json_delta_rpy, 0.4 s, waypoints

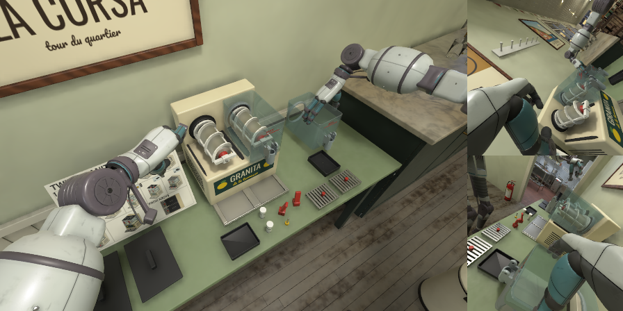R 712 -430 199, 1 -2 -100, 0 100 -2, 119, tips 22 -20 148, 30 138 150, 6 135 153. L 642 243 405, 53 -31 -79, -34 77 -53, 28, tips 24 -24 133, 25 -92 135, 8 -54 92. Base. Camera 189 302 869, 58 -31 -75, -50 -87 -2

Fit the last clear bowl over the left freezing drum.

{"right": {"position": {"x": -85.1, "y": 57.2, "z": 17.6}, "rotation": {"roll": 0.8, "pitch": -0.2, "yaw": 0.1}, "thumb": {"thumb_x": -1.9, "thumb_y": 24.1, "thumb_z": 5.0}, "index": {"index_x": -0.4, "index_y": -23.3, "index_z": 6.8}, "middle": {"middle_x": 0.1, "middle_y": -10.5, "middle_z": 1.5}}, "left": {"position": {"x": -0.4, "y": 1.0, "z": -1.2}, "rotation": {"roll": 0.0, "pitch": 0.1, "yaw": 0.1}, "thumb": {"thumb_x": 0.0, "thumb_y": 0.0, "thumb_z": -0.1}, "index": {"index_x": 0.1, "index_y": 0.2, "index_z": -0.3}, "middle": {"middle_x": 0.0, "middle_y": -0.4, "middle_z": -0.4}}, "base": {"forward": -0.1, "left": 0.1, "turn_left": 0.0}}
